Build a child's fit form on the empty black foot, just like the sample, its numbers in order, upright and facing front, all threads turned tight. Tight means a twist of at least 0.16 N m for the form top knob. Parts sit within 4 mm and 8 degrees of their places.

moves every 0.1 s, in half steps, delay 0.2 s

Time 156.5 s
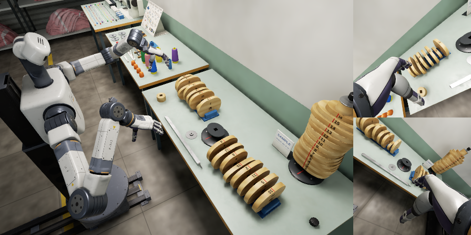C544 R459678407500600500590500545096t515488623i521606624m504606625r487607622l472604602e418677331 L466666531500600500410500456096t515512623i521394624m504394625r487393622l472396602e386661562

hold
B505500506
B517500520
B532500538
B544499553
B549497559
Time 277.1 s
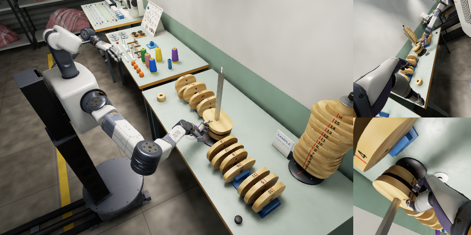C544 R534719460570500571499600501009t516530624i515563625m506545563r490543556l478541551e467658362 L387670563530594483418534546096t515512623i521394624m504394625r487393622l472396602e291683577

Ri500504500
R502502499
Ri500504500
hold
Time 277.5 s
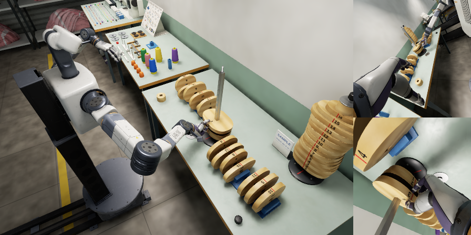C544 R534718460570500571499600501014t515526624i516565625m506545563r490543556l478541551e467658362 L387670563530594483418534546096t515512623i521394624m504394625r487393622l472396602e291683577

Ri500505500
R502502499
R492502496
R483502490i499506501
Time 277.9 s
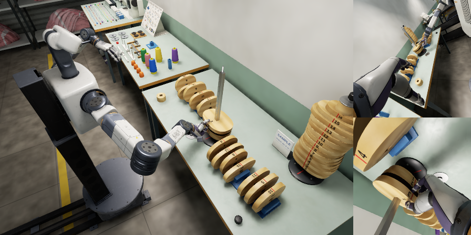C544 R534718460570499571500600501015t515526624i516565624m506545563r490543556l478541551e467658362 L387670563530594483418534546096t515512623i521394624m504394625r487393622l472396602e291683577

R475500486
R470498485i500503501
R472498488501504504500i500500501
R480498492503508510500i500497500m500499503r500498502l500499501
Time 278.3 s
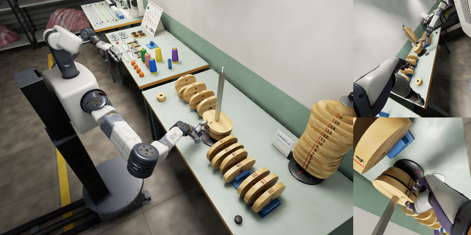C544 R529719457570500571499600501018t515526624i515572625m506545563r490543556l478541551e462659358 L388670563530594483418534546096t515512623i521394624m504394625r487393622l472396602e291683577

R487496492504514519500m500498507r500499504l500499503
R492496489506520525500m500498507r500497504l501498507
R496494488505524528500i500499500m500500506r500499505
R499492488503526528500m500500505r500500504l500500503
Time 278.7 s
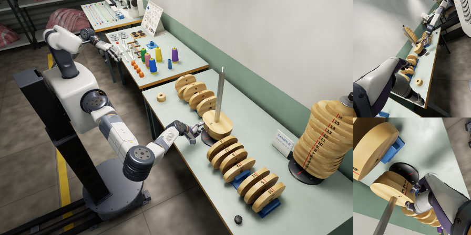C544 R526718455577507564487599505016t515526624i515569626m506543569r490541559l478540554e460659357 L388670563530594483418534546096t515512623i521394624m504394625r487393622l472396602e291683577

R503490488501526529500m500500502r500500504l500500502
R506490488501526529500m500500502r500500502l500500502
R510490486500526527500r500500502
R511488485500524527500r500500502
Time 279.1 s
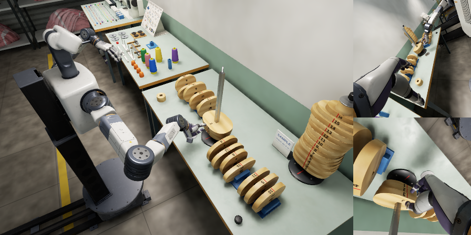C544 R526717451584524548467594511016t515525624i515569626m507543573r490541564l478539559e461659358 L387670563530594483418534546096t515512623i521394624m504394625r487393622l472396602e291683577

R512486486501524529500
R514488485501526529500
R516488484500524527500
R518486484500524527500
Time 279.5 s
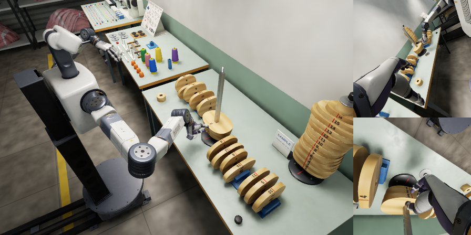C544 R529715447585542532451585519016t515525624i515569626m507543574r490541566l478539559e464658360 L387670563530594483418534546096t515512623i521394624m504394625r487393622l472396602e291683577

R522486482499524530500
R523486481499522530500
R524484483502522530500
R526486481504522529500
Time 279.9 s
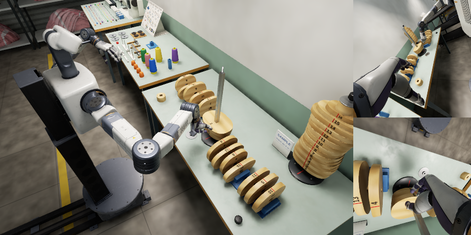C544 R533713443578560518437573528016t515525624i515569626m507543574r490541566l478539559e468656363 L387670563530594483418534546096t515512623i521394624m504394625r487393622l472396602e291683577

R527484479505524528500
R528484477508522529500
R528486477513522528500
R530486476514522527500
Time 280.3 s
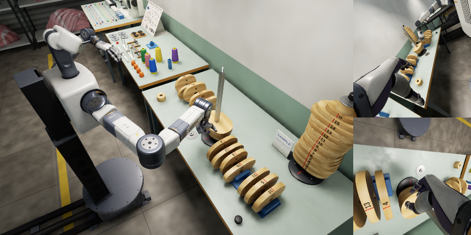C544 R538710438565576509429556543016t515525624i515569626m507543574r490541566l478539559e472655367 L387670563530594483418534546096t515512623i521394624m504394625r487393622l472396602e291683577

R529488475515524524500
R529488475516524523500
R527490476518524522500
R524494478520524520500
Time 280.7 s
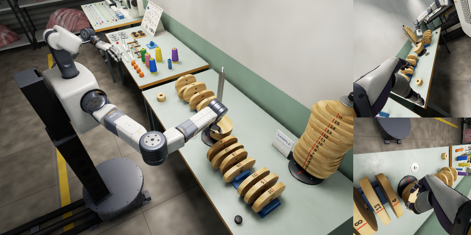C544 R544708433551586508429536561016t515525624i515569626m507543574r490541566l478539559e474654369 L387670563530594483418534546096t515512623i521394624m504394625r487393622l472396602e291683577

R522496479521524519500
R522498479521524519500
R519504482518524519500
R515510487516524518500
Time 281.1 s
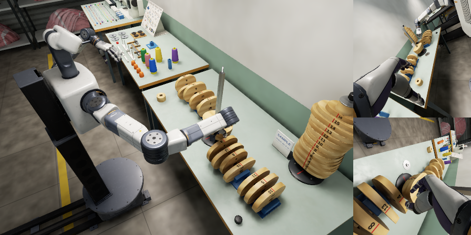C544 R548707428539591514437515577016t515525624i515569626m507543574r490541566l478539559e475654370 L387670563530594483418534546096t515512623i521394624m504394625r487393622l472396602e291683577

R510512493512518516500
R505510497507510513500
R502506499
hold
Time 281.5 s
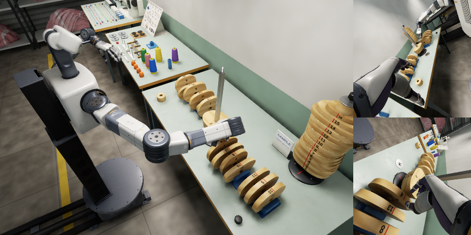C544 R550709427530594518447501585016t515525624i515569626m507543574r490541566l478539559e477654372 L388670563530594483418534546096t515512623i521394624m504394625r487393622l472396602e291683577

R500500500500502500500
hold
hold
hold
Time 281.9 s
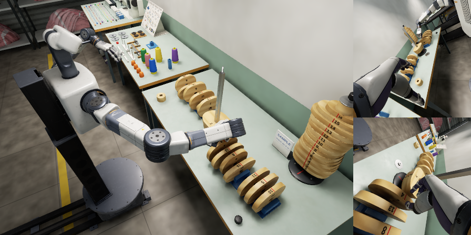C544 R550709426529594518448500586016t515525624i515569626m507543574r490541566l478539559e477654372 L388670563530594483418534546096t515512623i521394624m504394625r487393622l472396602e291683577

hold
R499508498
R499518498
R499528498502498499500
R502532499
R502528499500500500500
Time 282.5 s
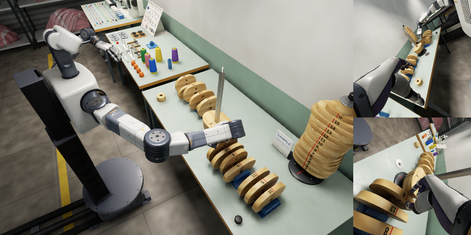C544 R550712426530594518448500585016t515525624i515569626m507543574r490541566l478539559e477655372 L387670563530594483418534546096t515512623i521394624m504394625r487393622l472396602e291683577

R500520500
hold
R500502500
hold
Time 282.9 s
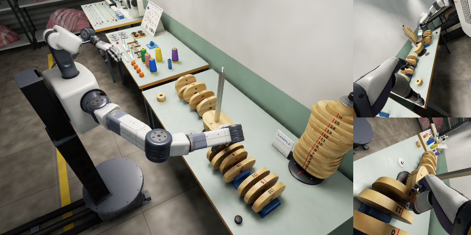C544 R550717426530594518448500585016t515525624i515569626m507543574r490541566l478539559e477655373 L388670563530594483418534546096t515512623i521394624m504394625r487393622l472396602e291683577

hold
Rt500505500i500494500
hold
Rt499505500i500494500
Rt499504500i500496500
Rt500504499i501493498r500500499
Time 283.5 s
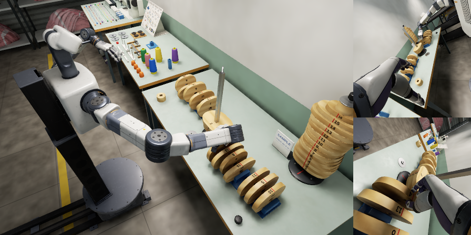C544 R550717426530594518448500585009t515530625i515564626m507543574r490541566l478539559e477655373 L387670563530594483418534546096t515512623i521394624m504394625r487393622l472396602e291683577

Rt501512496i502486495m500500498r500500497l501500498
Rt502520493i504479492m500500497
Rt503522492m500500497r500500497l501500497
Rt502522492i503479492m500500497r500500497
Ri503479492m500500497r500500497l500500498
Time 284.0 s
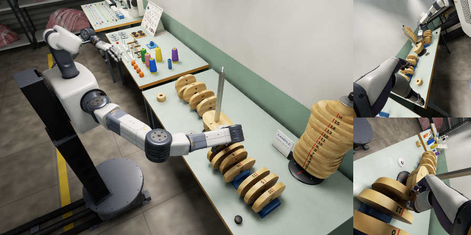C544 R550717426530594518448500585007t515530624i516562625m507543572r490540564l479539558e477655373 L388670563530594483418534546096t515512623i521394624m504394625r487393622l472396602e291683577

Rm500500497r500500497l500500498
Rt502521493m500500497r500500497l500501498
R500492500
R500480500m500500497r500501497l500501498
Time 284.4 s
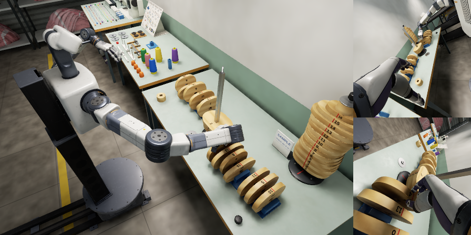C544 R550717426530594518448500585007t516531624i517562625m507543568r490540560l479539555e477655373 L388670563530594483418534546096t515512623i521394624m504394625r487393622l472396602e291683577

R500462500
R500448500
R496434501m500501498r499501499l500501499
R492424503497500502500
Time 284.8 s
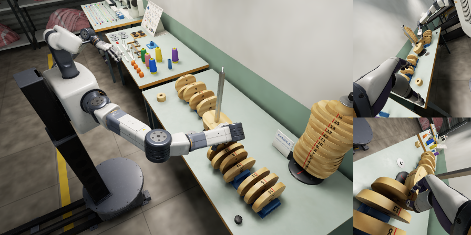C544 R550712426529594518448500585007t516531624i517562626m507543565r491541557l479541552e477655372 L388670563530594483418534546096t515512623i521394624m504394625r487393622l472396602e291683577

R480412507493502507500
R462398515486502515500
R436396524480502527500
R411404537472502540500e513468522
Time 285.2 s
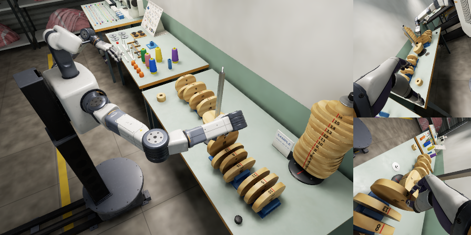C544 R547694427526595515449501586008t516531624i517562626m507544563r490542556l478542552e476652371 L388670563530594483418534546096t515512623i521394624m504394625r487393622l472396602e291683577

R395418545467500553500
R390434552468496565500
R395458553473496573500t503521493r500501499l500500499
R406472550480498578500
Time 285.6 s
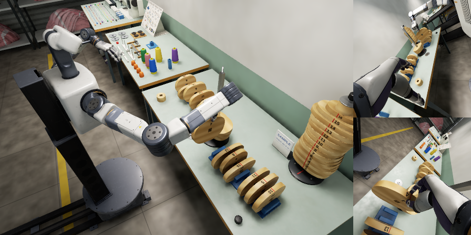C544 R526675434495600494448502586007t515531624i517562626m507544563r490542556l478542552e480646377 L387670563530594483418534546096t515512623i521394624m504394625r487393622l472396602e291683577

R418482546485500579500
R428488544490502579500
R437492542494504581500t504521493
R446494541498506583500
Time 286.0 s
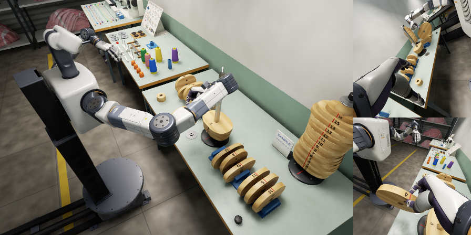C544 R505669444444581481450486586007t515531624i517562626m507544563r490543556l478542551e485646385 L388670563530594483418534546096t515512623i521394624m504394625r487393622l472396602e291683577

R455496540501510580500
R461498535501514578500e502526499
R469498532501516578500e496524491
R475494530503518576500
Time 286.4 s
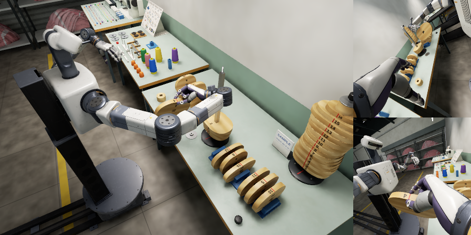C544 R492666453408535484470462588008t516531624i517562626m507544563r490543556l478542551e486652386 L388670563530594483418534546096t515512623i521394624m504394625r487393622l472396602e291683577

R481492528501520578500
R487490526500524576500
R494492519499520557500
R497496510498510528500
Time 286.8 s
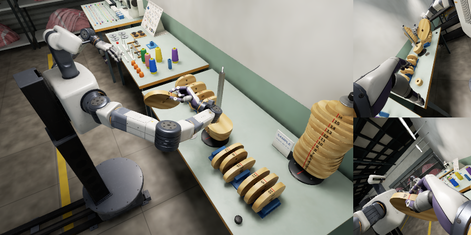C544 R487662460402480497507455589008t517531624i517562625m507544563r490543555l478542551e484657382 L388670563530594483418534546096t515512623i521394624m504394625r487393622l472396602e291683577

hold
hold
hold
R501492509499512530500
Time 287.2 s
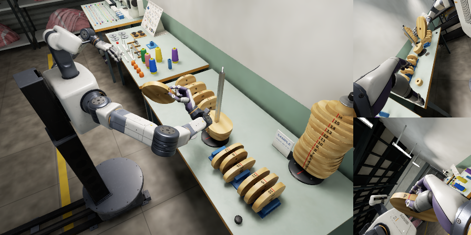C544 R487661462408461504521458588008t517531624i517562625m507544563r490543555l478542551e483658381 L388670563530594483418534546096t515512623i521394624m504394625r487393622l472396602e291683577

R504484517497524561500
R510478517493530573500
R516472516489532571500
R525466511486534569500
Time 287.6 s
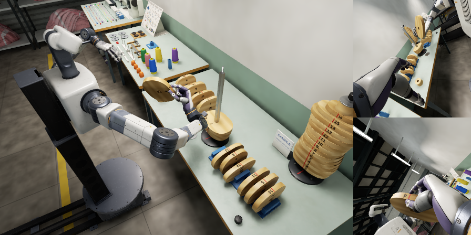C544 R488658465423437514541468585008t517531624i517562626m507544563r490543555l478542551e479659375 L388670563530594483418534546096t515512623i521394624m504394625r487393622l472396602e291683577

R533458508481534570500
R544450503474534567500
R549448500473532561500
R544454496474524550500e434500452
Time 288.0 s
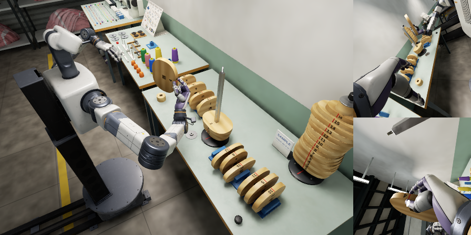C544 R497649468470412537569507572008t517531624i517562626m507544563r490543555l478542551e467657362 L388670563530594483418534546096t515512623i521394624m504394625r487393622l472396602e291683577

R537460496475518537500
R534464493478514531500
R533466494481514528500
R524472495486510522500e486484490 Le500498500
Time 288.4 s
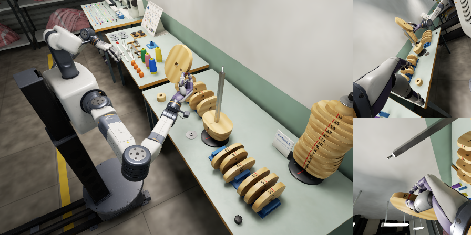C544 R507640468507417556571543555008t517531624i517562625m507544563r490543555l478542551e456657354 L388670563530594483418534546096t515512623i521394624m504394625r487393622l472396602e291683577

R515482497490504514500e493482493
R514488495493504510500e492484496 Le499500498
R514488495494504509500e493486497
R512490496494504509500t504522492i502480492m500501500e495486496
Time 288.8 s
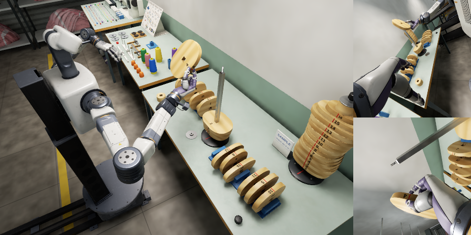C544 R512636468521426563567558546008t516531624i517562625m507544563r490543555l478542551e453654352 L388670563530594483418534546096t515512623i521394624m504394625r487393622l472396602e291683577

R510488497494504509500e495482496
R510488497494504509500e496476498
R511488495494502509500e493474497
R513488488494504509500e487452499
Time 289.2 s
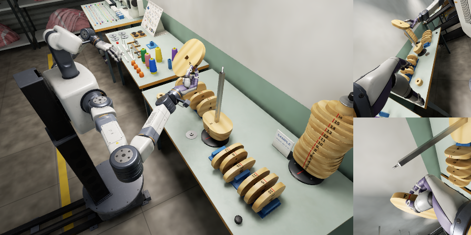C544 R515634467528431566564565541008t516531624i515562625m507545563r490543555l478542551e452650352 L388670563530594483418534546096t515512623i521394624m504394625r487393622l472396602e291683577

R513488491494504509500e485428503
R509488499494502509500e488418511
R508486501493502507500e488424514
R510486500493504507500e486428515
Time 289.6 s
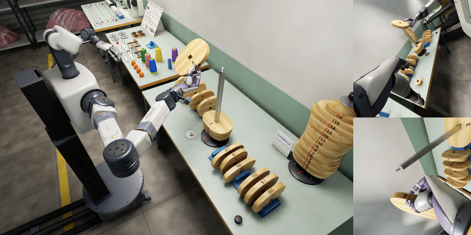C544 R518632465534436569560571536008t516531624i515562625m507545563r490543555l478542551e449637352 L388670563530594483418534546096t515512623i521394624m504394625r487393622l472396602e291683577

R517480496489504515500e470396526
R526470489483506524500e444352549
R531464488476506529500e434346569
R533462491473508534500
